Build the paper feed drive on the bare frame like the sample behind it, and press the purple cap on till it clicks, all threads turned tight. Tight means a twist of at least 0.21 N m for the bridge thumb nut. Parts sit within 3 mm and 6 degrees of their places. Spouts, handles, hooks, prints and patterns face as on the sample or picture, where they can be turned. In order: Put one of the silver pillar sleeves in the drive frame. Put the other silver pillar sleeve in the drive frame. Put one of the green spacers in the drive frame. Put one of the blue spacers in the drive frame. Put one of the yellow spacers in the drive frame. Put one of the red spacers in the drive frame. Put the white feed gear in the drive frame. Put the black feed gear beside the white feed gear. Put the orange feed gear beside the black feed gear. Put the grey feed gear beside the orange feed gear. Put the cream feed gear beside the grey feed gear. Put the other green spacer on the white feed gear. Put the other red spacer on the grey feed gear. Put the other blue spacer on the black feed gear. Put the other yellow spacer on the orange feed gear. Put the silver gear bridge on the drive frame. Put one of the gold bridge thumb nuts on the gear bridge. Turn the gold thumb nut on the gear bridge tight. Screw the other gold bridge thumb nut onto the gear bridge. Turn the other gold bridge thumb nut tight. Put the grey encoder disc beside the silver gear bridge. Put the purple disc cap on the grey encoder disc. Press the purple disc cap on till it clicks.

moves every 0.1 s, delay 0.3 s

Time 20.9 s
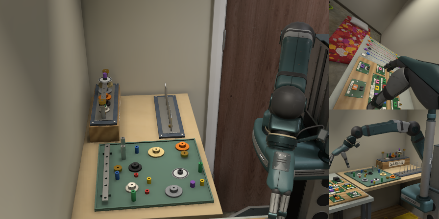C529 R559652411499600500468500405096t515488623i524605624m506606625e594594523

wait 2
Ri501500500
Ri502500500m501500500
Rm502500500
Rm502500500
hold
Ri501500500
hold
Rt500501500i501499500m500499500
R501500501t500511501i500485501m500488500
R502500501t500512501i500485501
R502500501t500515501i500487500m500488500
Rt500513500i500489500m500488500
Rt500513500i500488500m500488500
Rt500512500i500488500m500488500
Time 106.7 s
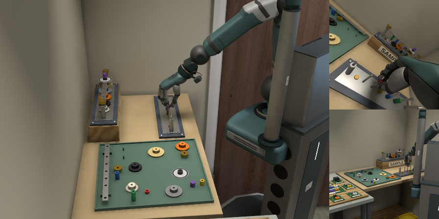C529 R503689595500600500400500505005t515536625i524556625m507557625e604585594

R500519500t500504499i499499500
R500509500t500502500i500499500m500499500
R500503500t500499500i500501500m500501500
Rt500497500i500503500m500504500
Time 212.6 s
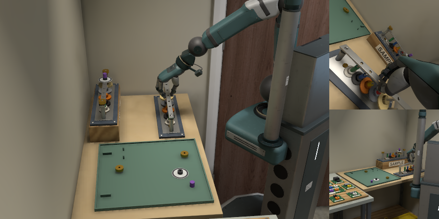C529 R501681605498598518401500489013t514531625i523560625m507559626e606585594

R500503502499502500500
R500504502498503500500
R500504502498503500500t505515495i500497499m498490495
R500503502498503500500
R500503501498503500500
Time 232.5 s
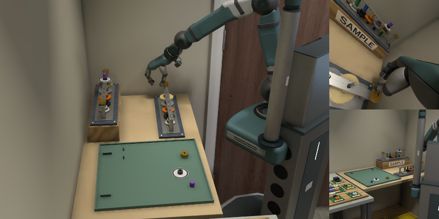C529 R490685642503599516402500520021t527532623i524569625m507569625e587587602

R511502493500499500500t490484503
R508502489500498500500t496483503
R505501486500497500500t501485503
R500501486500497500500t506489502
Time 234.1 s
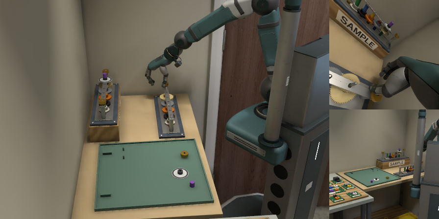C529 R491685642504599515402501520032t532522624i524569625m507569625e587587602

R511502493t489488502
R507501488500498500500t494487502
R505501486500497500500t499487502
R507500490t503489502
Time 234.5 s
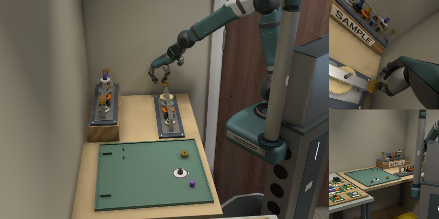C529 R494685646503599516403500523016t514538621i524569625m507569625e589586602

R510499494t507493502
R507499498t509497501
Rt507502500
Rt505504500
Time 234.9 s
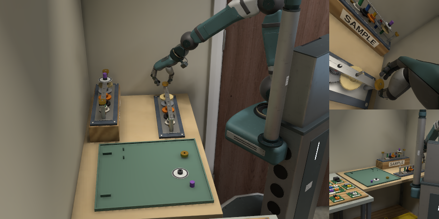C529 R497685641503599516402500520032t505522624i524569625m507569625e593586600

Rt503504500
R499500499
R492500496500499500500
R485500493500497500500
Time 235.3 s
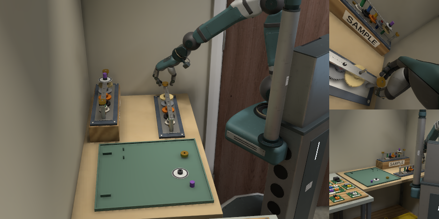C529 R499685640503599516402500520032t514521624i524569625m507569625e594585599

R484501493500497500500
R486500496500498500500t500505499
R488500501t499508499
R488500506t498510499
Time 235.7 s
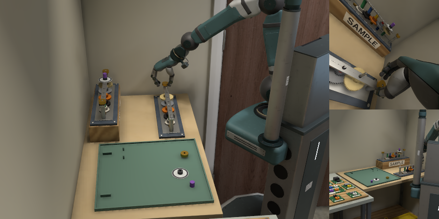C529 R496685639503599516402500518034t515520625i524569625m507569625e592586600

R492500510500502500500t496511498
R496500514500503501500t492511498
R500500515500503501500t490509498
R505501515501502500500
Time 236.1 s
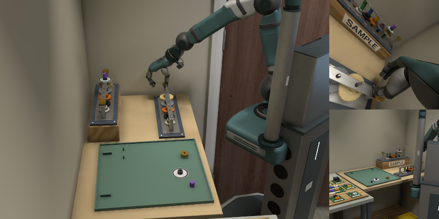C529 R491685638503599516401500517035t521519625i524569625m507569625e588587601

R510502510501502500500t486497500
R512501504t489493501
R512501498t492490502
R511501494t497489502
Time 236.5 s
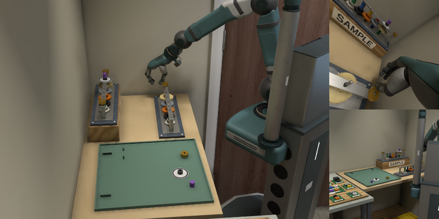C529 R491685644503599516402500521019t518535622i524569625m507569625e587587602

R507500490500499500500t501491502
R505500488500498499500t504493502
R506500491t507496501
R509500495t509499501
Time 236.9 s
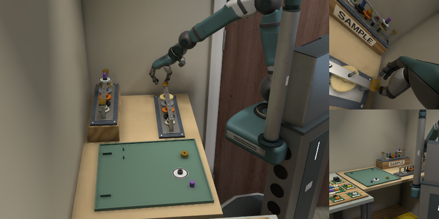C529 R495685644503599516403499523026t506528623i524569625m507569625e590586601

R507499498t507502500
Rt503503500
hold
Rt500503500
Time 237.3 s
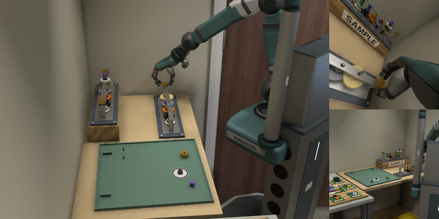C529 R498685640503599516402500521033t512520625i524569625m507569625e594586599

R499500499
R492500496500499500500
R485500492500497500500
R484500493500497500500
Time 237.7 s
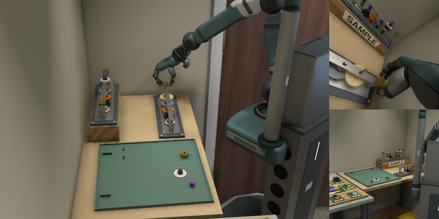C529 R499685640504599516402500521031t515523625i524569625m507569625e594586599

R485500496
R487501501t501508498
R488501506t499510498
R492501510500501501500t496510498
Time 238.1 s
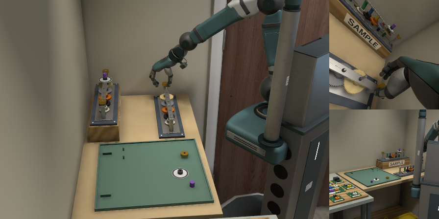C529 R495685638503599516402500518036t515518625i524569625m507569625e591586600

R496500513500502501500t493509498
R501500515500502500500
R506501515500503500500t488500500
R510501510t488494501
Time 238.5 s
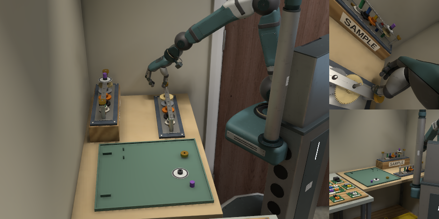C529 R490686639503599515402500518031t524523624i524569625m507569625e587587601

R512501504501501500500t491491502
R512501498t494489502
R511501494500500500500t498489502
R508501490500499500500t501490502
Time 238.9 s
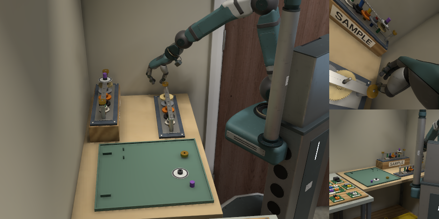C529 R492685645504599515403500522019t514535622i524569625m507569625e587587602

R505500488500498500500t505493502
R507500490t507496501
R509500494t509499501
R507499498t506503500
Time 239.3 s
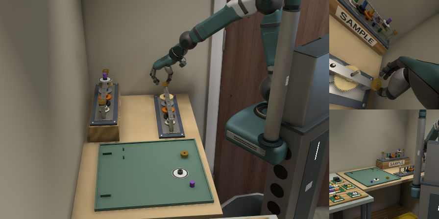C529 R496686643503599516402500522030t506524624i524569625m507569625e591586601

Rt503504500
hold
hold
R500500501497504501500t500502500
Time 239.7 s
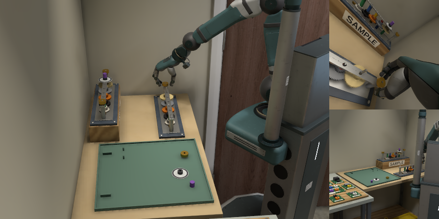C529 R499686640503599516402500521034t514520625i524569625m507569625e594586599

R500500502494509501500
R500500502493510502500
R500500501493510502500
R501500501493511502500
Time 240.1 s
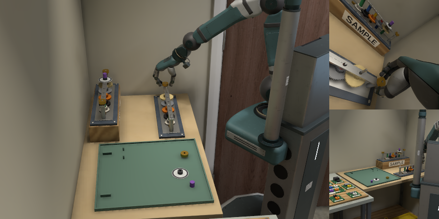C529 R499686640503599514403500523031t515523625i524569625m507569625e594586599

R501500504494510502500
R500500513496509502500
R498500521499507501500
R494500515500503500500
